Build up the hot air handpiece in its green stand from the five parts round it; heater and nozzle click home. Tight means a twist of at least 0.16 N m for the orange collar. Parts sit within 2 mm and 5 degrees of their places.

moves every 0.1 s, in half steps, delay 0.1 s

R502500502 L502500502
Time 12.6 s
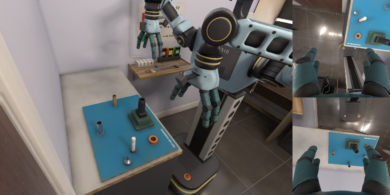C536 R510560431500600500556500417112t519434631i519566631m481566631r481434631e520510507 L542569342500600500444500583112t519566631i519434631m481434631r481566631e616526323

B502504500
B506515500
B511530500
B516542500
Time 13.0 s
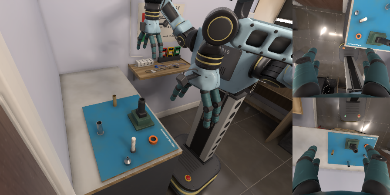C536 R511561428500600499556499417112t519434631i519566631m481566631r481434631e520510504 L543568340500600499444501583112t519566631i519434631m481434631r481566631e616526321

B519549500
B520552500
B519549500
R501498510 B516541500
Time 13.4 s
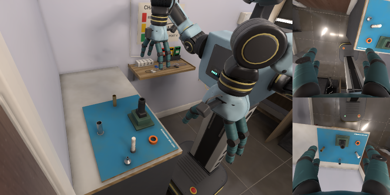C536 R517561403500600500556500417112t519434631i519566631m481566631r481434631e525509483 L549569315500600501444500583112t519566631i519434631m481434631r481566631e621526300

B511529500
B505515500
hold
hold
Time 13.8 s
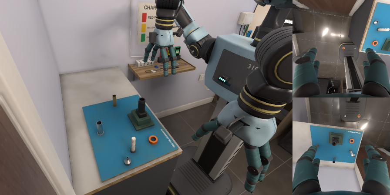C536 R520560392500600500556500417112t519434631i519566631m481566631r481434631e528510470 L552569304500600501444500583112t519566631i519434631m481434631r481566631e624526286

hold
L502500496
hold
hold
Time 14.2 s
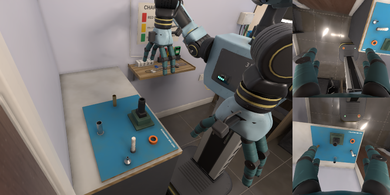C536 R519560394500600500556500417112t519434631i519566631m481566631r481434631e528510470 L551569305500600500444500583112t519566631i519434631m481434631r481566631e624526286

hold
hold
hold
R496498504498502500500
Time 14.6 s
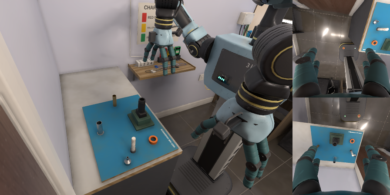C536 R519560394500600500556500417112t519434631i519566631m481566631r481434631e528510470 L551569305500600500444500583112t519566631i519434631m481434631r481566631e624526286

R487494510496506500500
R474490519492510501500e509506523
R461486530488516503500e516510536
R448484542482522502500e520516550
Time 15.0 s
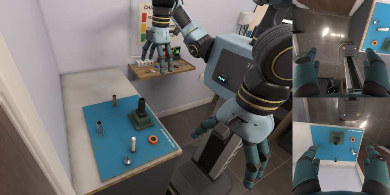C536 R516559396500600497553497415112t519434631i519566631m481566631r481434631e529511472 L551569305500600500444500583112t519566631i519434631m481434631r481566631e624526286

R438484553478526502500e523528562
R430486562472528501500e524540570
R425492571468530500500e525554576
R426500573464528498500e523568576
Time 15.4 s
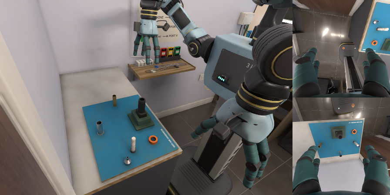C536 R504557404498598482539484409112t519434631i519566631m481566631r481434631e532515483 L551569305500600500444500583112t519566631i519434631m481434631r481566631e624526286

R427514568459526494500e516584571
R434528556457522493500e509598559
R439544535456516489500e497612547
R450558506456508487500e483618526
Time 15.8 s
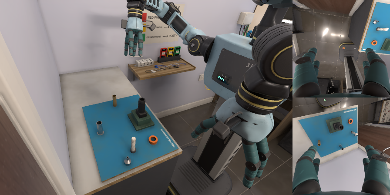C536 R491559415498591458524459412112t519434631i519566631m481566631r481434631e535530496 L551569305500600500444500583112t519566631i519434631m481434631r481566631e624526286

R462566468456498487500e464618504
R480570428460486488500e451616477 Le500500500
R500566389467476490500e434608453
R520558357473466491500e421594422
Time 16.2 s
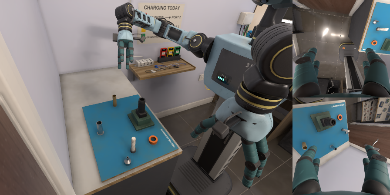C536 R485571408508577436521436426112t519434631i519566631m481566631r481434631e530551498 L551569305500600500444500583112t519566631i519434631m481434631r481566631e624526286

R540548337481458490500e414566399
R559540328491452489500e414538381
R576534331501448490500e419506368
R585530342512448497500e428478359
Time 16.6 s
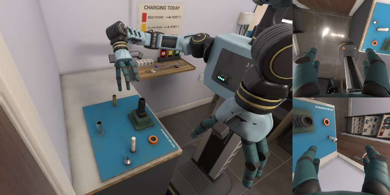C536 R492579380531568434533427440112t519434631i519566631m481566631r481434631e517564482 L551569305500600500444500583112t519566631i519434631m481434631r481566631e624526286

R587528361523450508500e442450358
R580526384530452519500e458426360 Le500500500
R564526408535458526500e477408370
R541524433536466534500e495398380
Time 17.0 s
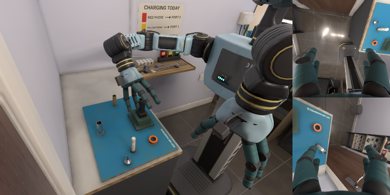C536 R507585357545578456554437444112t519434631i519566631m481566631r481434631e506558457 L551569305500600500444500583112t519566631i519434631m481434631r481566631e625526286

R517518454537474540500e510396392
R495510472537482544500e522402407
R478500486535488544500e531406420
R468492498531492543500e537414434
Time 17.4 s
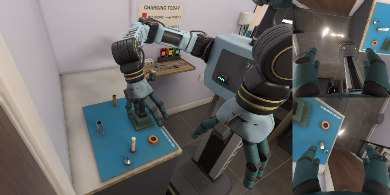C536 R510589350530594481574465443112t519434631i519566631m481566631r481434631e507540437 L551569305500600500444500583112t519566631i519434631m481434631r481566631e625526286

R462484504525496540500e538424447
R462480506520498536500e536438458
R467478508515500528500e530452466
R475482507512502521500e523468475
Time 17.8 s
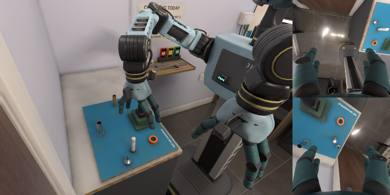C536 R502587350508600496581491442112t519434631i519566631m481566631r481434631e513526428 L551569305500600500444500583112t519566631i519434631m481434631r481566631e625526286

R485488506508502513500e514482484
hold
hold
hold
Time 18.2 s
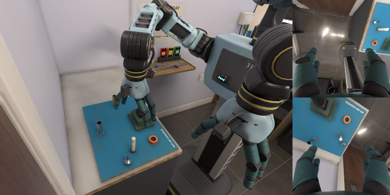C536 R499585350500600500581500441112t519434631i519566631m481566631r481434631e516522425 L551569305500600500444500583112t519566631i519434631m481434631r481566631e625526286

hold
hold
hold
R504498504
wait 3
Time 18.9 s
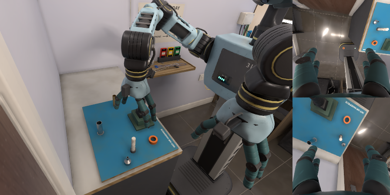C536 R500585351500600500581500441112t519434631i519566631m481566631r481434631e516522425 L551569305500600500444500583112t519566631i519434631m481434631r481566631e625526286

R502508500500492500500t500502500i500498500m500498500r500502500
R502520498500484500500t500512500i500488500m500488500r500512500
R502538496500474500500
R499552494500468500500t500511500i500489500m500489500r500511500
R499564492498462500500t500511499i500490499m500490499r500510499
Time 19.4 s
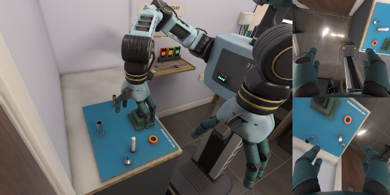C536 R500588350500600500585500448097t519444632i519557632m481557632r481443632e516523424 L551569305500600500444500583112t519566631i519434631m481434631r481566631e625526286

R501572490498460500500t500511500i500489500m500489500r500511500
R501576490498460500500t500511500i500489500m500489500r500511500
R503576490500462500500t500512500i500488500m500488500r500512500
R503568490500462500500t500512500i500489500m500489500r500511500
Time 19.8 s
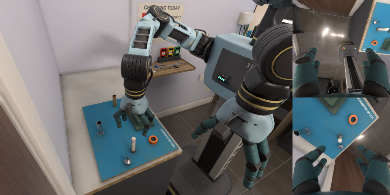C536 R499600348500600500595500469072t519457631i519545631m481545631r481455631e514529422 L551569305500600500444500583112t519566631i519434631m481434631r481566631e625526286

R501556492498462502500t500512500i500489500m500489500r500511500
R502540496498466502500t500512500i500488500m500488500r500512500
R500526498498474502500t500505500i500488500m500488500r500512500
R502512500498484500500t500505500i500494500m500494500r500506500
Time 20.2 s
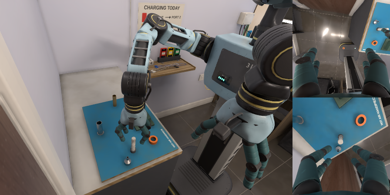C536 R499611346500600500600500492045t519472631i519532631m481532631r481468631e513535419 L551569305500600500444500583112t519566631i519434631m481434631r481566631e625526286

Ri500495500m500495500r500505500
R502500502500498500500t500507499i500492498m500492498r500508498
Rt500501499i500498499m500498499r500502499
Rt500499500
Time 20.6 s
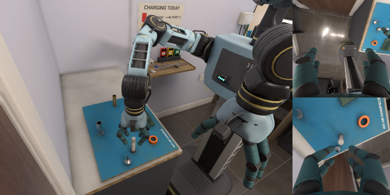C536 R500613346500600500600500499031t519477631i519524631m481524631r481476631e512536419 L551569305500600500444500583112t519566631i519434631m481434631r481566631e625526286

Ri500502501m500502501
Rr500499501
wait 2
R501502506
R501508510
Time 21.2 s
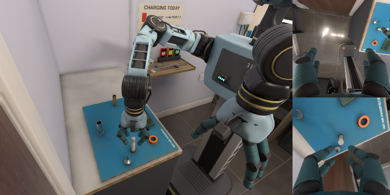C536 R500613346500600500600500499031t519476631i519524631m481524631r481476631e512537419 L551569305500600500444500583112t519566631i519434631m481434631r481566631e625526286

R499516510
R501524508t500505500i500494500m500494500r500506500
R501534506
R502542504t500505500i500494500m500494500r500506500
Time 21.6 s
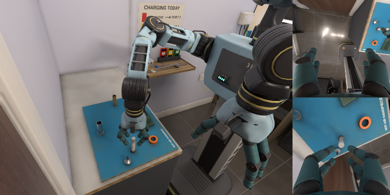C536 R499616347500600500600500499027t519479631i519522631m481522631r481479631e512537419 L551569305500600500444500583112t519566631i519434631m481434631r481566631e625526286

R500536504t500505500i500494500m500494500r500506500
R500528502t500505500i500494500m500494500r500506500
Rt500505500i500494500m500494500r500506500
R502506502t500505500i500497500m500494500r500506500
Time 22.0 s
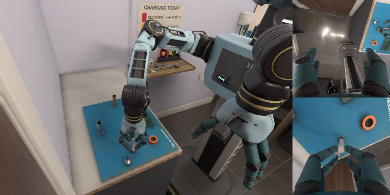C536 R499622347500600500600500499014t519485631i519515632m481515631r481486631e511541419 L551569305500600500444500583112t519566631i519434631m481434631r481566631e625526286

Rt500499500i500499500m500494500r500506500
Rt500499500i500499499m500494500r500506500
Rm500494500r500506500
Rt500508497i500489496m500492496r500508496
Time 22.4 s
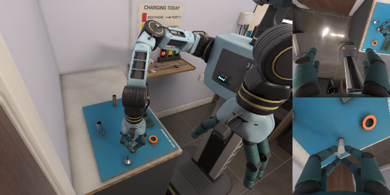C536 R499623347500600500600500499015t519484632i519515632m481508632r481492632e511541418 L551569305500600500444500583112t519566631i519434631m481434631r481566631e625526286

Rt500518492i500475488m500479487r500521487
Rt500526486i500463477m500468475r500532475
Rt500527485i500461473m500467473r500533473
Rm500467474r500533474
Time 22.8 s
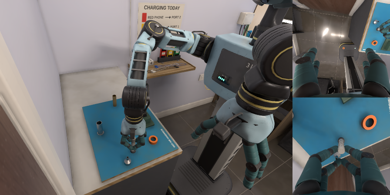C536 R499623347500600500600500499010t519487630i519513631m481505630r481495630e511541418 L551569305500600500444500583112t519566631i519434631m481434631r481566631e625526286

Rt500525486
R500496502
R500486502
R502474504500498500500
R504452516500488500500
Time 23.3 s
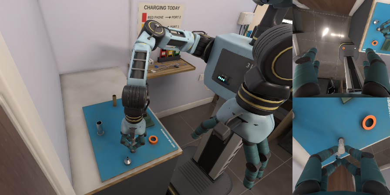C536 R499622347500600500600500499010t519487630i519513631m481505630r481495630e511541419 L551569305500600500444500583112t519566631i519434631m481434631r481566631e625526286

R508434531500476500500
R515424561500468500500e495450565
R520420586500464500500
R523420602500464500500
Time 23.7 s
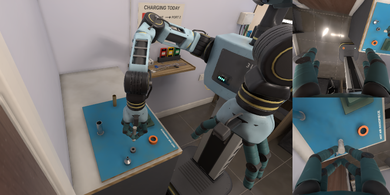C536 R501611354500600499599500513009t519487630i519513631m481505630r481495630e511535425 L551569305500600500444500583112t519566631i519434631m481434631r481566631e625526286

R524422608502464500500
R526424610502464500500
R526426608502464498500
R525434598502464498500
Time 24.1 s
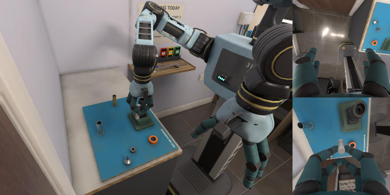C536 R504597372499600499594501534009t519488630i519513631m481505630r481495630e511527445 L551569305500600500444500583112t519566631i519434631m481434631r481566631e625526286

R521444582504464498500
R515460561504468500500
R510474539504474500500
R506486519
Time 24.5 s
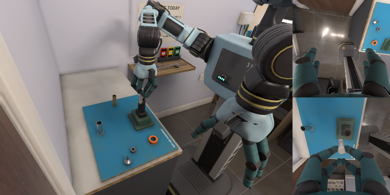C536 R507588386500600499585501552009t519488630i519513631m481505630r481495630e513527461 L551569305500600500444500583112t519566631i519434631m481434631r481566631e625526286

hold
hold
hold
hold
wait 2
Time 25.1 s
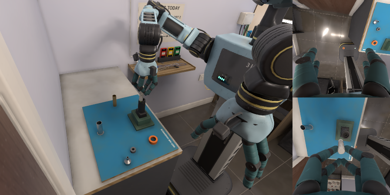C536 R507587387500600500583500556009t519488630i519513631m481505630r481495630e514527463 L551569305500600500444500583112t519566631i519434631m481434631r481566631e624526286

R504500516502500496500
R505500530503500494500
R506504538
R508508533
R506514521
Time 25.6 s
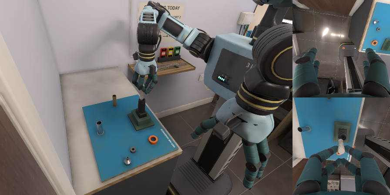C536 R508587391502600501583497556009t519488630i519513631m481505630r481495630e514528466 L551569305500600500444500583112t519566631i519434631m481434631r481566631e625526286

R503518512
R502518504
R502516500
R502512500
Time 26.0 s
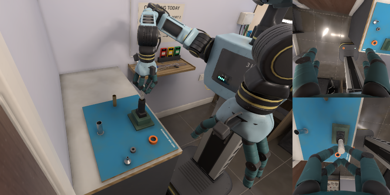C536 R508590394503600502583497556009t519488630i519513631m481505630r481495630e514530469 L551569305500600500444500583112t519566631i519434631m481434631r481566631e624526286

R502508502
R502508502e502496498
R502508502
R502506500
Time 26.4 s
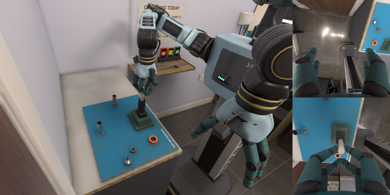C536 R508592394503600502583497556009t519488630i519513631m481505630r481495630e514531469 L551569305500600500444500583112t519566631i519434631m481434631r481566631e625526286

hold
hold
hold
R502504502
R502510502
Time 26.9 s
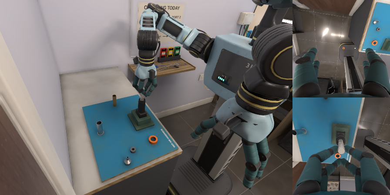C536 R508593393503600502583497556009t519488630i519513631m481505630r481495630e514530468 L551569305500600500444500583112t519566631i519434631m481434631r481566631e624526286

R502512502
R502512502
R500514502
R500516502
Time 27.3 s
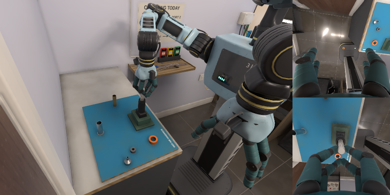C536 R508594393502600502583497556009t519488630i519513631m481505630r481495630e514531468 L552569305500600500444500583112t519566631i519434631m481434631r481566631e624526286

hold
R500512502
R500506502
R500498502
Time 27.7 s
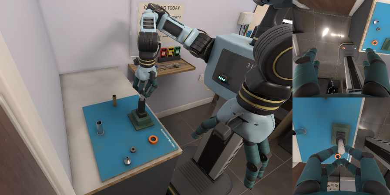C536 R508595393502600502583497556009t519488630i519513631m481505630r481495630e514531468 L552569305500600500444500583112t519566631i519434631m481434631r481566631e624526286

R500492502
R500488502
hold
hold
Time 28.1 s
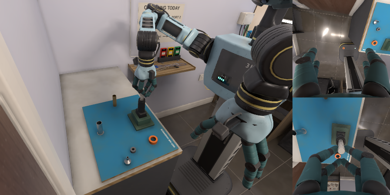C536 R508594393503600502583497556009t519488630i519513631m481505630r481495630e514531468 L551569305500600500444500583112t519566631i519434631m481434631r481566631e624526286

R504496502
hold
hold
hold
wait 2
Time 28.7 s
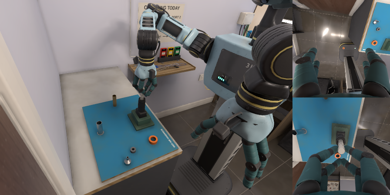C536 R508593394503600502583497556009t519488630i519513631m481505630r481495630e514531469 L551569305500600500444500583112t519566631i519434631m481434631r481566631e624526286

R502502500
R502508500t500519490i500469482m500474482r500526482
Rt500507497i500489495m500490495r500510495
R502502502t500499500i500501500m500501500r500499500
Rt500497500i500503500m500503500r500497500
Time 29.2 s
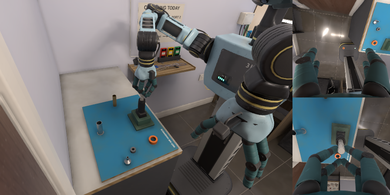C536 R508594393503600502583497556011t519487630i519514631m481506630r481495630e514531468 L551569305500600500444500583112t519566631i519434631m481434631r481566631e624526286

Rt500495500i500504500m500505500r500495500
Rt500486500i500512499m500517500r500483500
Rt500487501i500510500r500483501
Rt500494501i500507500m500513501
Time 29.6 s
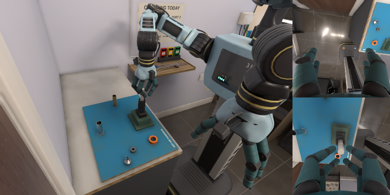C536 R508594394503600502583497556029t519477630i519522631m481516631r481485631e514531469 L551569305500600500444500583112t519566631i519434631m481434631r481566631e624526286

Ri500502500
R502488500t500502500r500497500
R502472502m500502500
R487460513500492500500
